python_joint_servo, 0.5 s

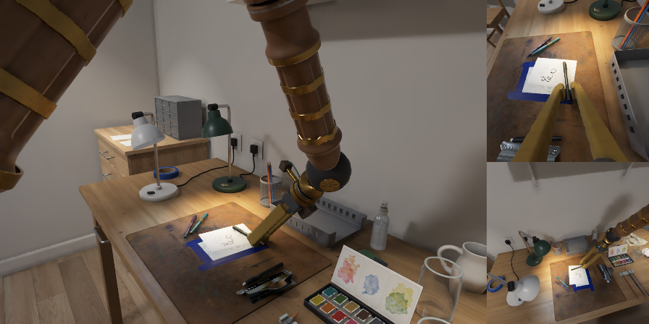R joints -7 36 113 57 47 46, 769 292 780, -6 61 -79, 100 10 -1, 17. Camera 263 -290 1254, 58 75 -31, 80 -61 1
arm.servo_j([-0.125, 0.625, 1.969, 0.996, 0.824, 0.799])
arm.gripper.move(0.017)

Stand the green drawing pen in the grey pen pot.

arm.servo_j([-0.125, 0.626, 1.970, 0.998, 0.822, 0.795])
arm.gripper.move(0.007)
